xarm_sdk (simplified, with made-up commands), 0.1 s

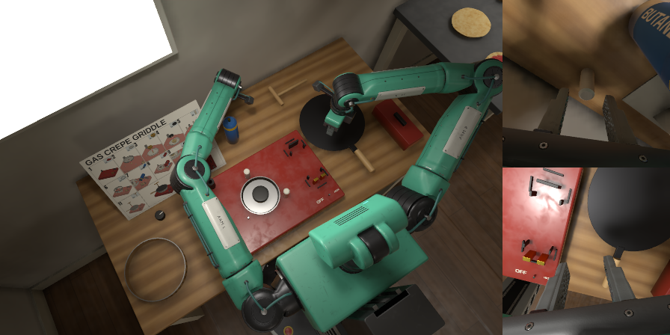R 415 -246 239, 0 0 -100, 45 -89 0, 42. L 765 -2 83, 20 13 -97, -50 87 1, 42. Base. Camera 74 235 1280, 33 -16 -93, -52 -85 -4
right.set_servo_cartesian([415.3, -245.7, 238.7, -179.9, -0.1, 26.9])
right.set_gripper_position(322)
left.set_servo_cartesian([764.8, -1.7, 82.9, 179.4, 13.9, -150.0])
left.set_gripper_position(322)
base.move(0.0, 0.0, 0.0)

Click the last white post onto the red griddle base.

right.set_servo_cartesian([427.0, -278.4, 249.7, -180.3, -0.2, 24.4])
left.set_servo_cartesian([764.7, -1.0, 82.6, 179.5, 13.8, -150.1])
base.move(-0.1, -0.1, 0.0)
